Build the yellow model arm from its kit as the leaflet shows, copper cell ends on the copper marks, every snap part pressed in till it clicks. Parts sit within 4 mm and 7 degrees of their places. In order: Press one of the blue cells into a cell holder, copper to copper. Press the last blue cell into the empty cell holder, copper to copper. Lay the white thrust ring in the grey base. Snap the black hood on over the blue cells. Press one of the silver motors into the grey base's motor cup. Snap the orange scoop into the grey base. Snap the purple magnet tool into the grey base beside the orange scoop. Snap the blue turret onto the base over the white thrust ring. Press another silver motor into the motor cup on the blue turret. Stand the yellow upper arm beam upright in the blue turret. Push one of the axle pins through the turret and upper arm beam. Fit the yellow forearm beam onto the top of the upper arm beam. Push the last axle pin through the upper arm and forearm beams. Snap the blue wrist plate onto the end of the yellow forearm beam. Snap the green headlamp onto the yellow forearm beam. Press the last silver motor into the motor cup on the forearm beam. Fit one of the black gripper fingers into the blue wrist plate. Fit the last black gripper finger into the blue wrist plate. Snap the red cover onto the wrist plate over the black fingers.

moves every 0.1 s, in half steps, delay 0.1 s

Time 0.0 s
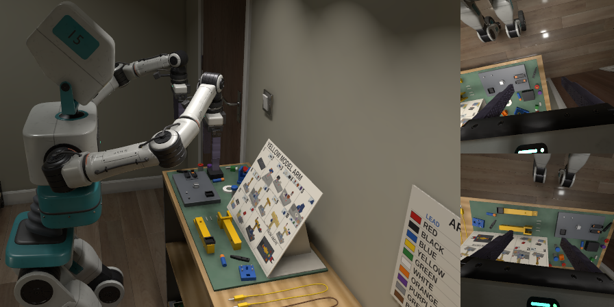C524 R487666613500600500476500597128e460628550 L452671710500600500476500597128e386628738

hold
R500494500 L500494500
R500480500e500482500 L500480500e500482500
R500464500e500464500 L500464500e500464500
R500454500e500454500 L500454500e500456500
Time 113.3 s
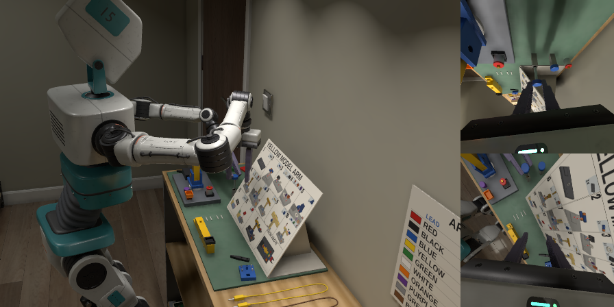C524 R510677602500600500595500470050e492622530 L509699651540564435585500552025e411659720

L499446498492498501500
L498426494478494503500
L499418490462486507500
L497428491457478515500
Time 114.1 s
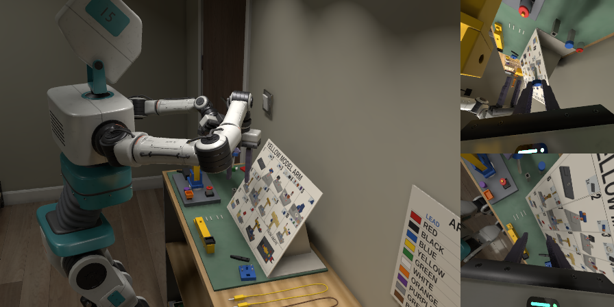C524 R510677602500600500595500470050e492622530 L508672649548538421563547561025e405659726

L489452498455478530500
L489452498455480530500
L487452498456482532500
L482454498454484533500
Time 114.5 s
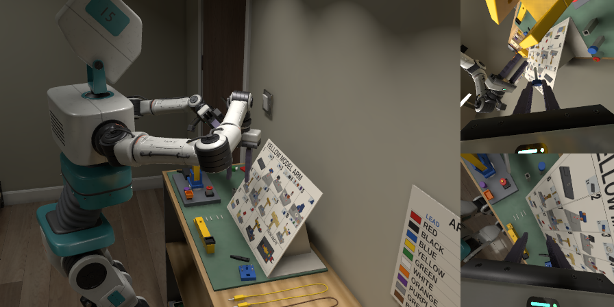C524 R510677602500600500595500470050e492622530 L505661648554524419539579548025e400661729

L478456499454484533500e474502515
L477456500454486533500e470496519
L475458500454488533500e470498517
L469462502454490533500e465500516
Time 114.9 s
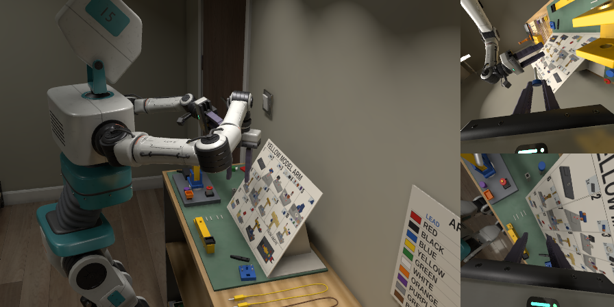C524 R510677602500600500595500470050e492622530 L500652648559510420511597520025e393660733

L465466504455492535500e462500517
L461472505453494535500e458498519
L460476506453494535500e457504515
L456482507455494535500e451508513
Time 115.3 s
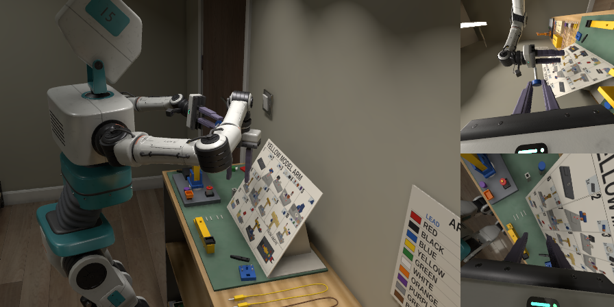C524 R510677602500600500595500470050e492622530 L492645649563499422483597485025e384660737

L454490507455496535500e448514509
L452498508453498535500e446526504
L452504508453498535500e444536498
L455510509455500535500e444540492
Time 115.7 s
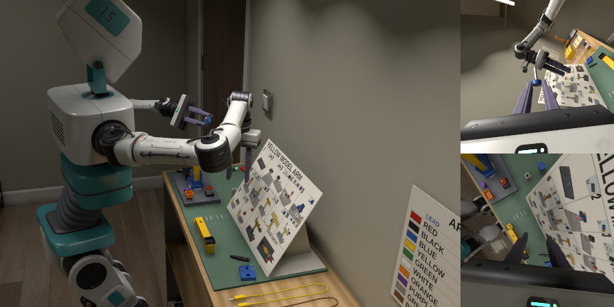C524 R510677602500600500595500470050e492622530 L481644651567490426459578452025e372664738

L458512508459500533500e446534491
L474508505475500519500e466520493
L492504501491502505500
L499500498498502501500
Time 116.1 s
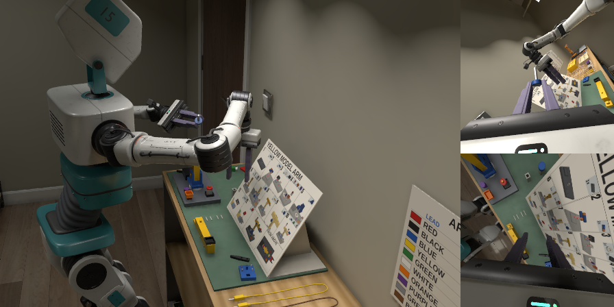C524 R510677602500600500595500470050e492622530 L475646653568486428448559439025e364669737

hold
L500500500
L498502501499500503500
L482512504482500517500e474518492
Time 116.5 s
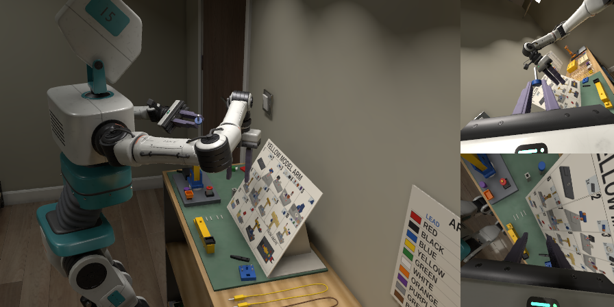C524 R510677602500600500595500470050e492622530 L475646653568486428447558438025e364669737

L465524508464500529500e447536482
L457530511455502535500e436538475
L459534510455504537500e437538471
L462538507456504538500e438534468
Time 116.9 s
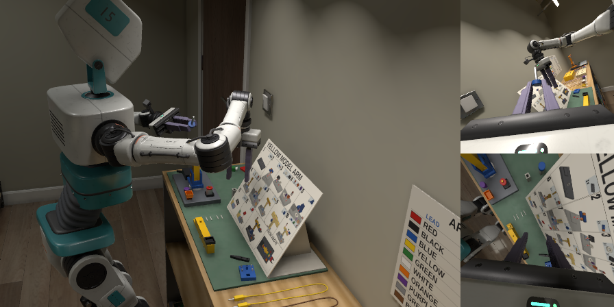C524 R510677602500600500595500470050e492622530 L467653655571484432435522427025e351676732

L462540507456502538500e438530467
L465544508456502538500e437526465
L467548507456504538500e441522463
L468550507456504538500e445516464
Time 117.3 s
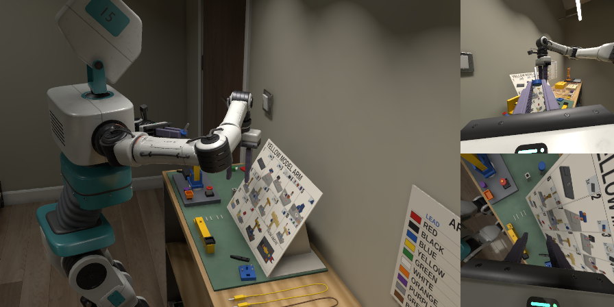C524 R510677602500600500595500470050e492622530 L459662657575484436434477428025e338682725

L468554505458504538500e447512463
L472558503459502540500e450510464
L474560505457502540500e455506467
L476562504459502540500e462504469
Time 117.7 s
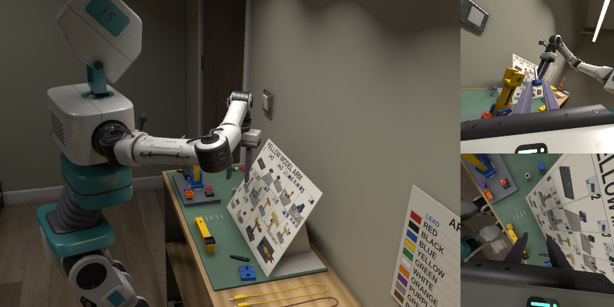C524 R510677602500600500595500470050e492622530 L452675658578487439446437444025e326684717

L480564503459502540500e466504469
L481568500459500540500e472504474
L485570501459500540500e480500484
L491572499459498540500
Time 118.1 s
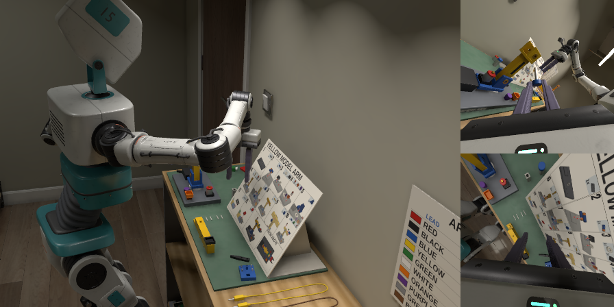C524 R510677602500600500595500470050e492622530 L448690658581492442470409470025e320685711

L497572497459498540500
L506564498464498536500
L513552500470498529500
L520530502481498519500
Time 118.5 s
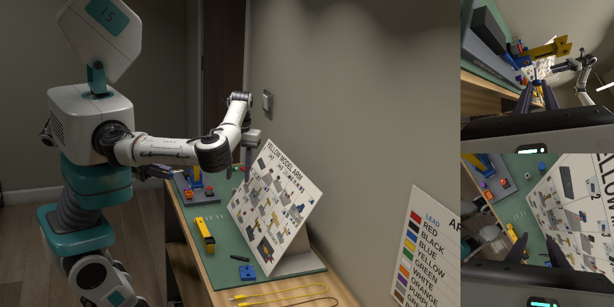C524 R510677602500600500595500470050e492622530 L449704658583499445496400497025e321686711

L523510505
L515502506499500503500
hold
L500500500
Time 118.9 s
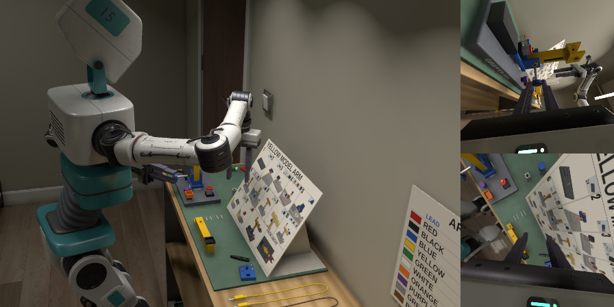C524 R510677602500600500595500470050e492622530 L452705659584500445500400500025e325687712

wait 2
L502500499
L504500501
L509500501500498500500
L511500502
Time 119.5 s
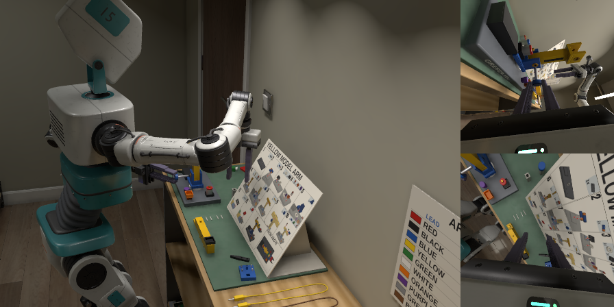C524 R510677602500600500595500470050e492622530 L453705659584500446500400500025e325688712

L510500503
L510500503
L512500504
L512500504
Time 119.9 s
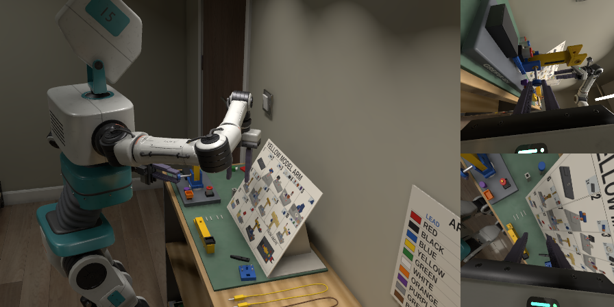C524 R510677602500600500595500470050e492622530 L455705659584500446500400500025e327688713

L510500503
L510500503
L510500503
hold
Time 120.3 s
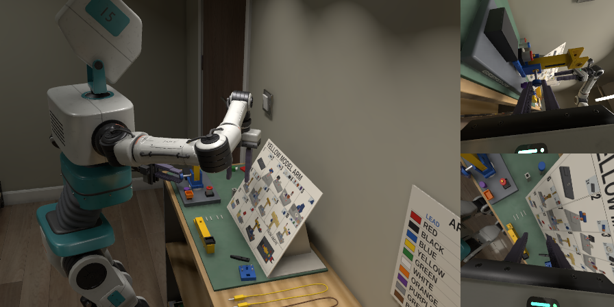C524 R510677602500600500595500470050e492622530 L458705660584500446500400500025e330689714

hold
hold
L502500499
L507500502
L510500503
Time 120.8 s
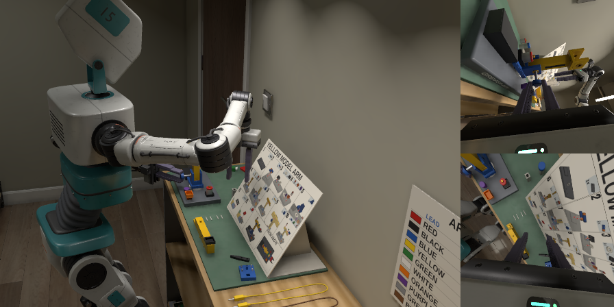C524 R510677602500600500595500470050e492622530 L458705660584500446500400500025e330689714

L512500504
L512500504
L511500502
L511500502
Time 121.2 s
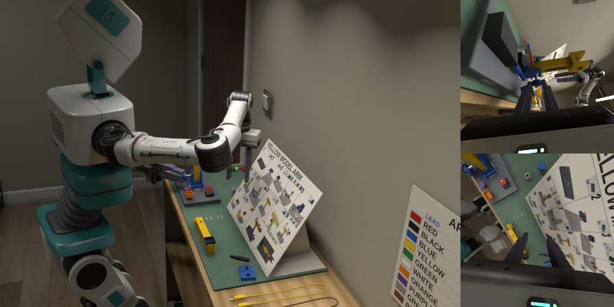C524 R510677602500600500595500470050e492622530 L460705661584500446500400500025e332690715

L514500504
L515500506
L515500506
L516500505
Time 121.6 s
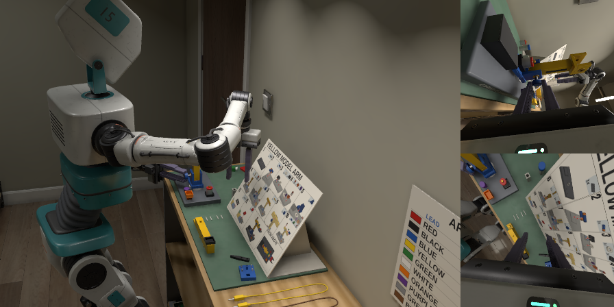C524 R510677602500600500595500470050e492622530 L462705661584500445500400500025e334690715

L516500505
L515500506
L515500506
L514500504
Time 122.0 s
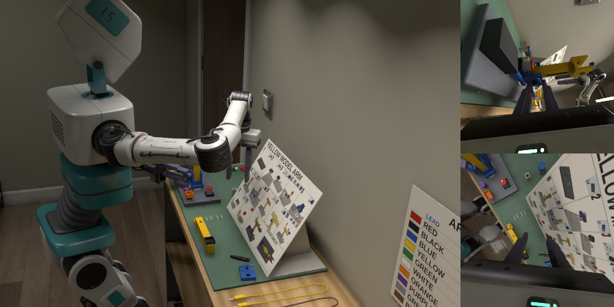C524 R510677602500600500595500470050e492622530 L464705662584500445500400500025e336690716

hold
hold
L505500502
L503500501
L500500500
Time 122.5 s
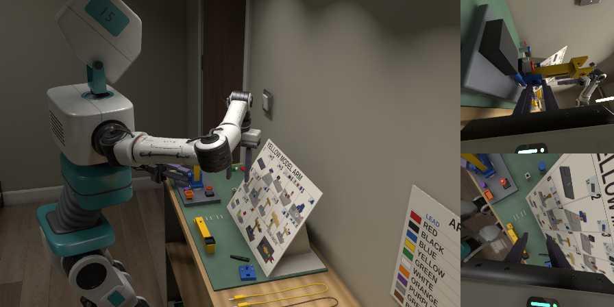C524 R510677602500600500595500470050e492622530 L464705662584500445500400500025e336690716

hold
L499500498
hold
hold
L498500501500500500514
L498500501500500500509
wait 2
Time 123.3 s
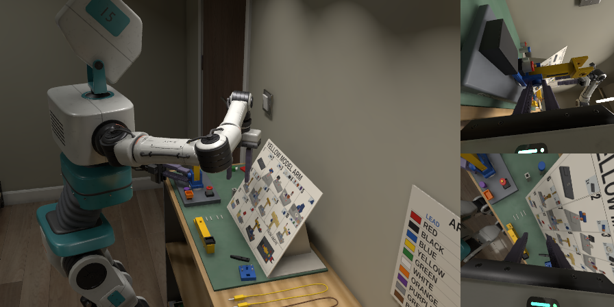C524 R510677602500600500595500470050e492622530 L464705662584500446500400500025e336691716

hold
L500500500
R494506496497496499490 L493500505502502499500
R479516488490488497500 L475500515506502498500
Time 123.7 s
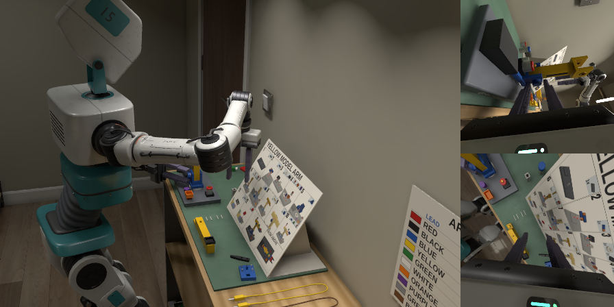C524 R510677602500600500595500470050e492622530 L464705662584500446500400500034e335690716

R459528480482480496500 L465502521518506498500
R440540474473470495500 L462504517537512496500
R432550468469464496500 L465506516548518492500
R429554465466462499500 L467504516552522491500
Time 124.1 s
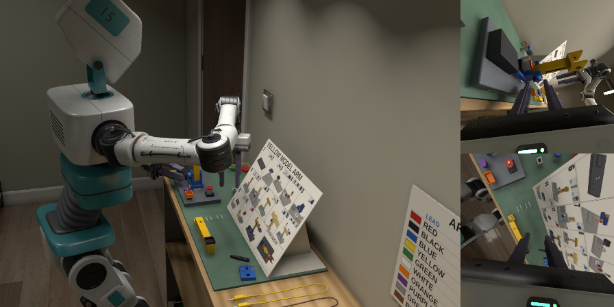C524 R500685597505599484599493489040e494623534 L457706666580509441496402480034e331680724

R431558467465464502500e521504554 L468500517552524491500
R436562469465466504500e520492565 L468496517551524489500
R451560475468468505500e518490572 L470494519550526487500
R469556483474474505500e514492571 L475488519549528487500
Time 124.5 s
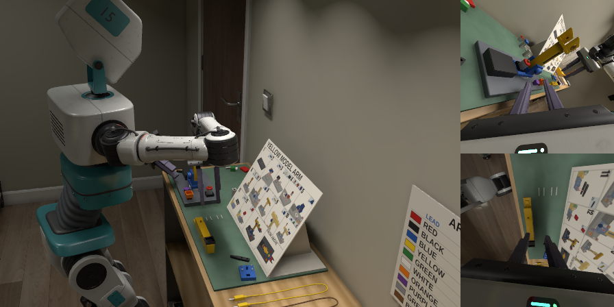C524 R487696591511592464599494515040e497623543 L450706670572525435484415449034e331669731

R484548491482482504500e510502554 L479484520549528487500
R494532496492492503500 L484482520549528487500
R499520498498498501500 L486480520546530486500
L488478521546532486500
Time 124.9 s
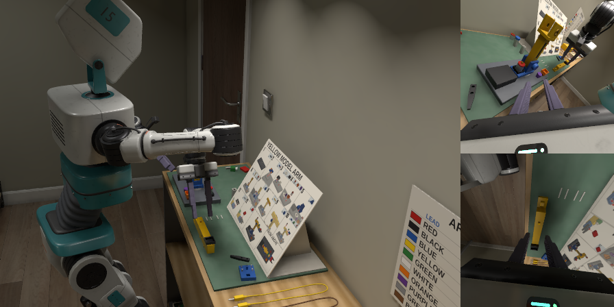C524 R482707588515587452596500529040e500624556 L445702675560545434460446426034e333657737

L491478522544532487500
L493476522544532487500
L493474522545534489500
L493474522545534491500
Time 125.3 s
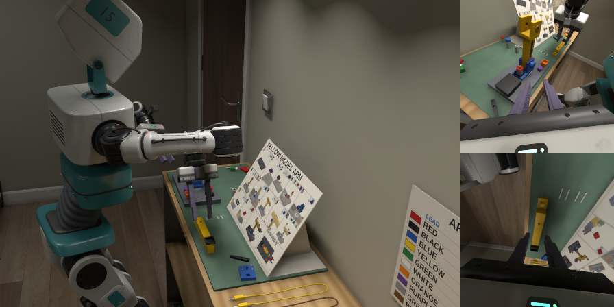C524 R482708588515586452596500529040e500624556 L443697680550562439437478426034e337654739

L493476522544536491500
L495474523544536491500
L496472525544536493500
L495470523543538496500
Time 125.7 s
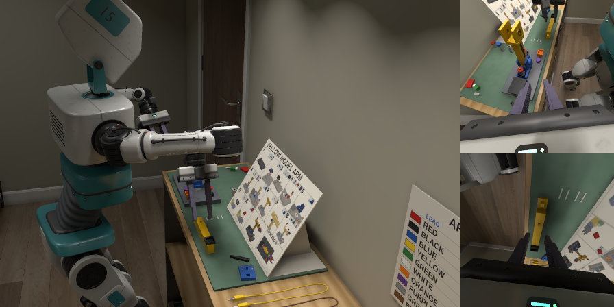C524 R482708588515587452596500529040e500624555 L442691685540577451418507443034e346654741

L495470523542538498500
L496470525541538503500
L495468523540540505500
L495466523539542508500
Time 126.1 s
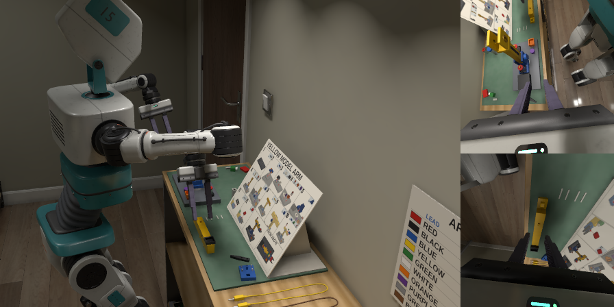C524 R482708588515587452596500529040e500624555 L441684690529590468406521474034e362652743

L493464523538542512500e579458502
L493462522537542517500e573432502
L493462517532538519500e563418497
Re500498500 L495466510526534519500e551426493
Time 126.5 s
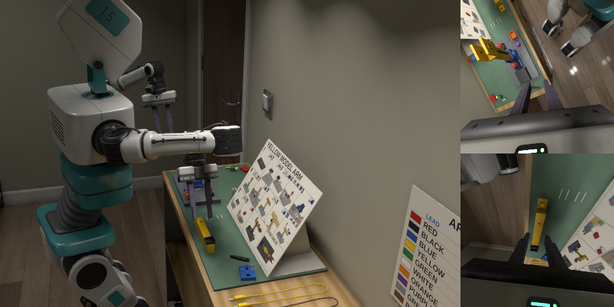C524 R482708588515587452596500529040e500624556 L439676695512599489402514511034e378639743

Re499500498 L496476506518528515500e537442491
L496492501510518511500e525464492
L498500501506510506500e513482495
L500502500503504503500
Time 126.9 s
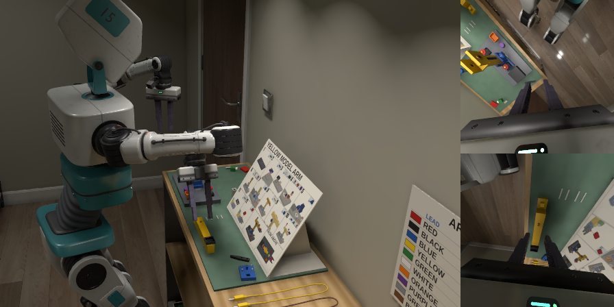C524 R482708588515587452596500529040e500624555 L439672696501600499405501530034e384630741

L500502500
hold
hold
R498512501
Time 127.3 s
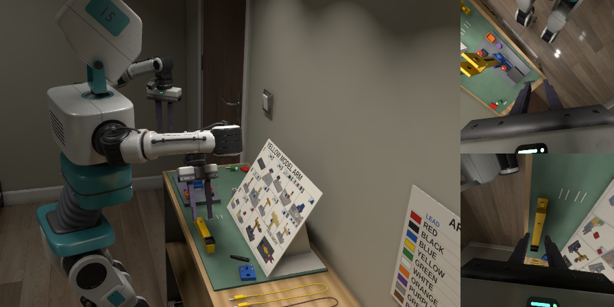C524 R482708588515587452596500529040e500624556 L439672697500600500405500531034e384630741

R498526501
R500538500
R499544498
R499538498
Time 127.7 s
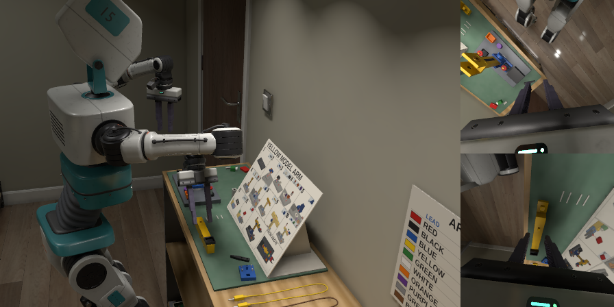C524 R482714588515586452596500529040e501628557 L439672697500600500405500531034e384630741

R500524500500502500472
R500512500
hold
hold
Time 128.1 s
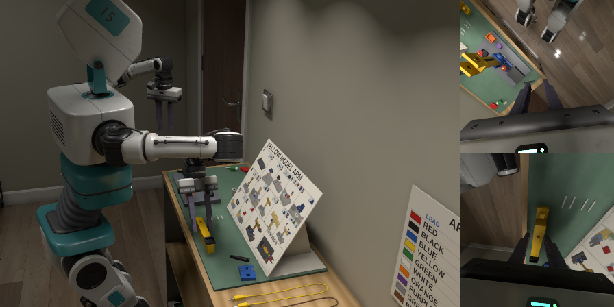C524 R482719588514586452596500528031e501630558 L439672697500600500405500531034e384630741

hold
hold
R500496500
R500476500502502499500
R499456503505508496500
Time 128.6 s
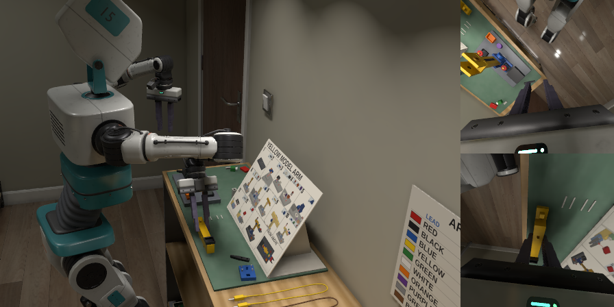C524 R482718588514587452596500528023e501629557 L439672697500600500405500531034e384630741

R498446507514524491500
R498444513520542485500
R497444516522550484500
R496444520522550484500
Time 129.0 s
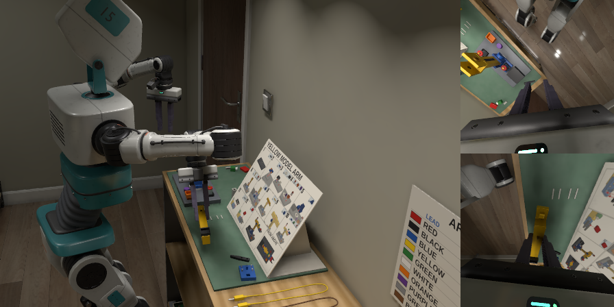C524 R482708590512590458599491510023e499624551 L439672696500600500405500531034e384630741

R497446522523550486500e487470469
R497448522521550488500
R496448527522552490500
R497448528520552491500
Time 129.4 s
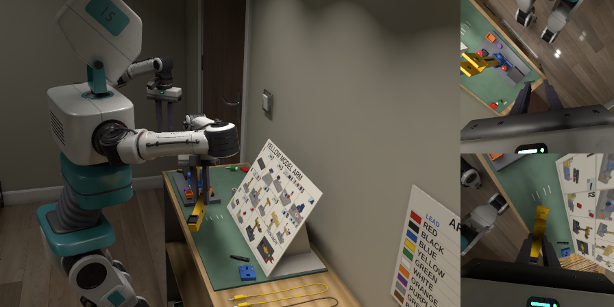C524 R481694595508596472592482464023e496617542 L439672696500600500405500531034e384630741

R496448531519552493500
R495450534520554495500
R495450535520554497500
R496452537519554500500e489474491
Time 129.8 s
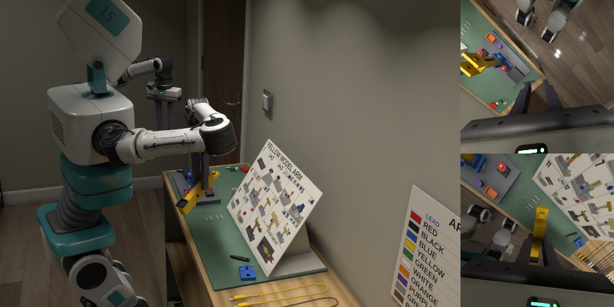C524 R480683602504599485568486428023e494613539 L439672697500600500405500531034e384630741

R497454539519554500500
R495454540518554502500
R494456542516554505500
R495458546516554505500
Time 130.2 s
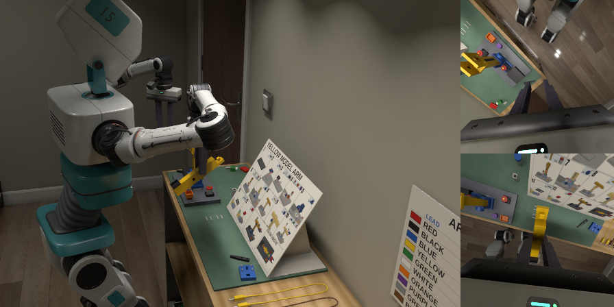C524 R479672611500600499533499405023e492609538 L439672697500600500405500531034e384630741

R494460549517554507500
R494460551516554509500
R494464551515554512500
R493468553515554514500
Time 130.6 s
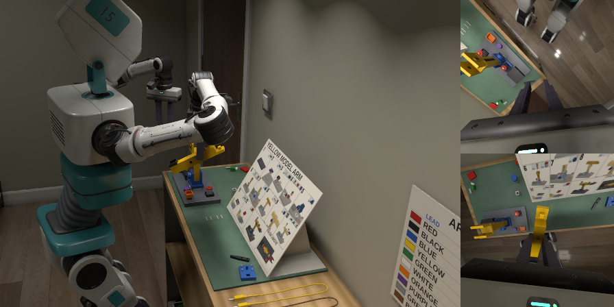C524 R478663622496599512491511401023e491605541 L439672696500600500405500531034e384630741

R492472558515552514500e496482512
R493474560514552516500e496480514
R493478560513554519500
R493482560514552521500
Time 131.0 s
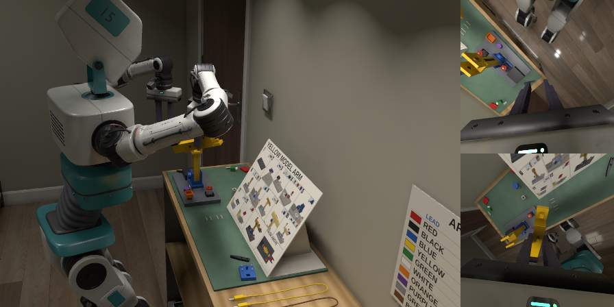C524 R476657635492597525451518415023e491601545 L439672697500600500405500531034e384630741

R492490562514550521500
R492496564512552523500
R494504561511550526500
R494510557511548526500
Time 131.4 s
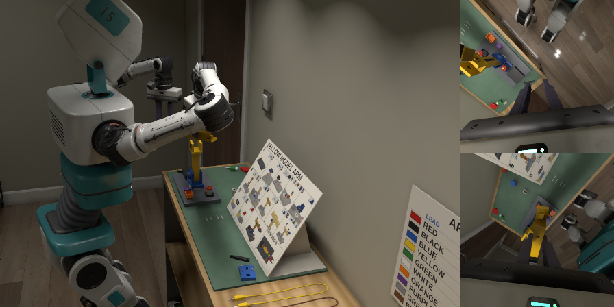C524 R475655649488592537419513443023e492600550 L439672697500600500405500531034e384630741

R494518544510542524500
R495526529507534521500
R498528513505520513500
R499524504504508505500
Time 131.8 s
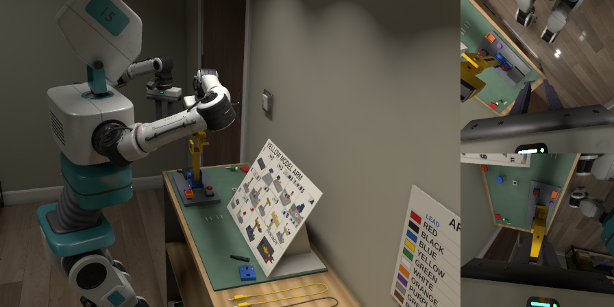C524 R474660657486587547405501469023e493602551 L439672697500600500405500531034e384630741

R500514500
hold
hold
hold
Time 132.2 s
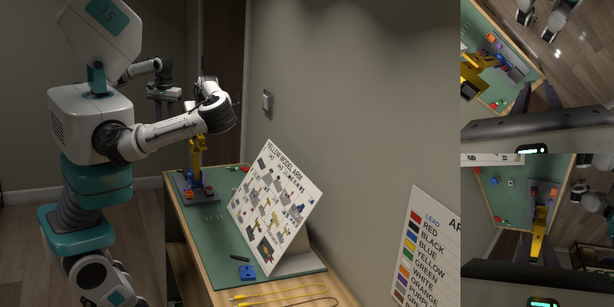C524 R474663658486586548404500471023e493603551 L439672697500600500405500531034e384630741

hold
R500502500e496492501
R500506500e494490502
R497510499
R497510499
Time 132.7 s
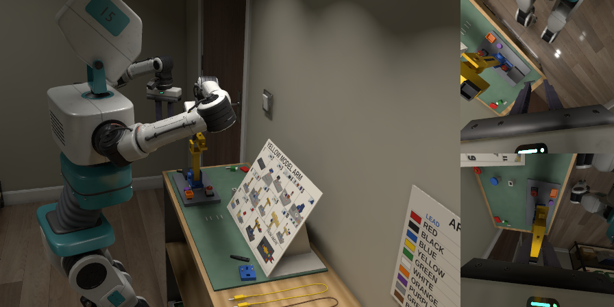C524 R474664658486587548404500471023e493602551 L439672697500600500405500531034e384630741

R500510500
R502510499
R500510500
R500510500e499496503
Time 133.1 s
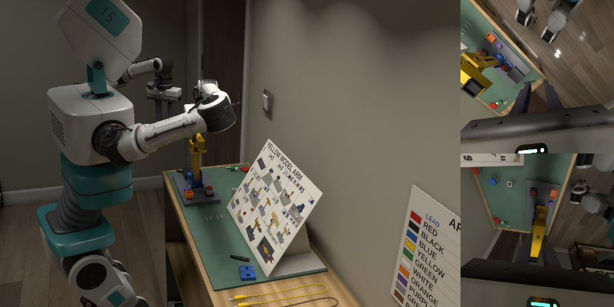C524 R474666657486587548404500471023e493603551 L439672697500600500405500531034e384630741

R500510500e499496503
R502512499e499496503
R502516499
R502520499
